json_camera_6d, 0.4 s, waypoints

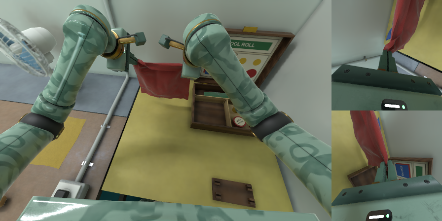R 74 -159 467, -2 -11 99, 14 -98 -11, 8. L -118 -182 481, 22 -7 97, -9 99 9, 2. Base. Head 3 54. Camera 1329, 0 -58 -81
{"right": {"position": [0.074, -0.159, 0.467], "rotation": [-0.990, -0.137, -0.034, 0.140, -0.984, -0.109], "gripper": 0.008}, "left": {"position": [-0.118, -0.182, 0.481], "rotation": [0.972, 0.110, -0.208, -0.092, 0.991, 0.095], "gripper": 0.002}, "base": [0.000, 0.000, 0.000], "head": [0.051, 0.949]}

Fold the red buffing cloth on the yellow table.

{"right": {"position": [0.078, -0.161, 0.467], "rotation": [-0.990, -0.137, -0.034, 0.140, -0.984, -0.109], "gripper": 0.007}, "left": {"position": [-0.120, -0.184, 0.483], "rotation": [0.972, 0.109, -0.209, -0.090, 0.991, 0.095], "gripper": 0.000}, "base": [0.000, 0.000, 0.000], "head": [0.053, 0.949]}
